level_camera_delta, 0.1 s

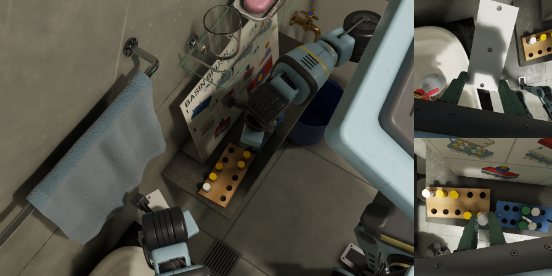R 38 1011 486, -21 98 5, 27 0 96, 19. L -135 928 208, -8 99 14, 87 0 50, 57. Base. Camera 1101, -6 90 44, 100 6 0

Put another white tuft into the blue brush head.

R522501546500500500495 L500500500500500500490 B500500500
